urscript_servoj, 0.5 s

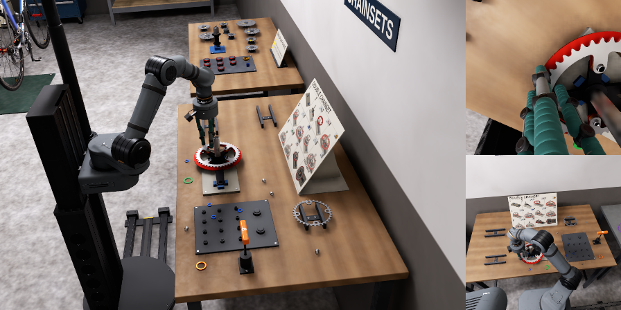R joints 47 -96 35 92 -16 62 -48, 428 191 48, 0 1 -100, 99 -17 0, 32. Torso joints 722. Base. Camera 448 -1403 1070, 4 82 -57, 100 -8 -5
servoj([0.8146, -1.6759, 0.6057, 1.6066, -0.2859, 1.0818, -0.8363])
rq_move(191)
set_torso([0.722])
set_base([0.000, 0.000, 0.0000])

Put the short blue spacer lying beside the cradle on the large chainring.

servoj([0.7895, -1.6521, 0.5603, 1.5949, -0.3081, 1.1510, -0.8565])
